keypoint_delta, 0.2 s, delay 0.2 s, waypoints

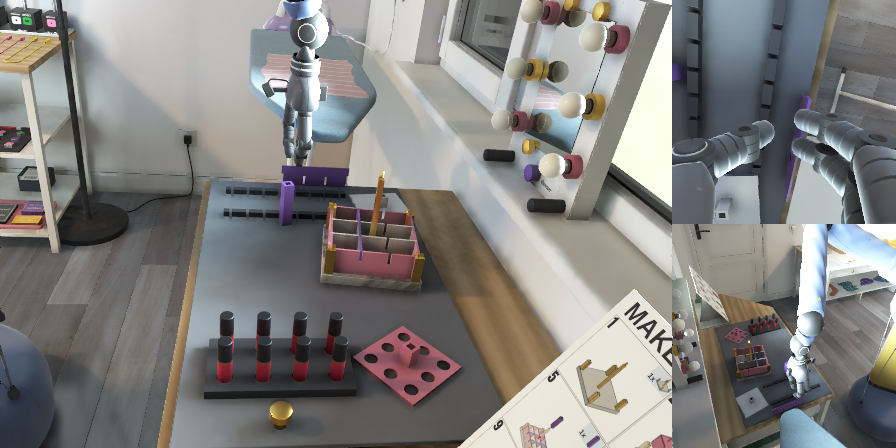R -33 475 1129, -1 100 3, -23 -3 97, 18, tips 0 -21 177, 15 19 178, -15 19 178. Base. Camera 1337, 5 50 87, 99 -11 0

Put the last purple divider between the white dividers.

R493516526496501506504501498t500500500i500500500m500500500 B500500500
